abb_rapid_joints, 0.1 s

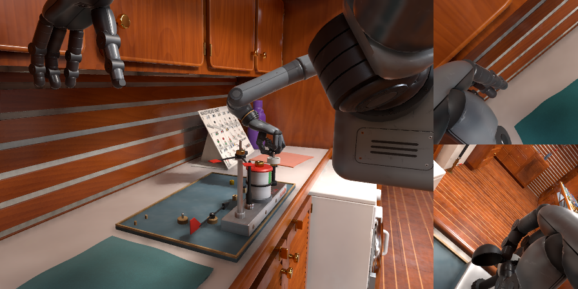R joints 82 82 -97 103 123 -106 -155, 403 -370 142, -16 9 -98, -98 -11 15, 0, tips 18 37 107, 24 52 109, 6 45 67, -13 41 60. L joints 61 138 -39 141 114 -54 35, 429 335 397, 0 0 -100, -100 0 0, 96, tips 17 13 122, 29 -106 123, 6 -107 125, -18 -107 121. Torso joints 762. Base. Camera 48 630 390, 49 -85 -20, -87 -50 -1
T_ROB_R: MoveAbsJ [82.4,82.1,-97.2,103.4,123.4,-105.6,-155.2], vmax, fine, tool0;
T_ROB_R: g_MoveTo 0.0;
T_ROB_R: Set_thumb [17.7,36.8,107.1];
T_ROB_R: Set_index [24.4,51.9,108.8];
T_ROB_R: Set_middle [5.6,44.5,67.3];
T_ROB_R: Set_ring [-13.4,41.3,59.6];
T_ROB_L: MoveAbsJ [60.9,138.4,-38.8,141.0,114.2,-53.6,34.8], vmax, fine, tool0;
T_ROB_L: g_MoveTo 96.0;
T_ROB_L: Set_thumb [16.9,12.6,122.0];
T_ROB_L: Set_index [29.1,-106.0,123.5];
T_ROB_L: Set_middle [5.6,-106.9,124.6];
T_ROB_L: Set_ring [-18.0,-107.0,121.0];
Set_torso [762.5];
Set_base [0.0,0.0,0.0];

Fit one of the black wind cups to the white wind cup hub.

T_ROB_R: MoveAbsJ [82.5,82.4,-97.4,104.7,122.3,-104.8,-153.8], vmax, fine, tool0;
T_ROB_R: Set_thumb [18.2,39.9,106.3];
T_ROB_R: Set_index [24.3,49.3,107.3];
T_ROB_R: Set_middle [5.6,44.5,67.4];
T_ROB_R: Set_ring [-13.5,41.7,59.2];
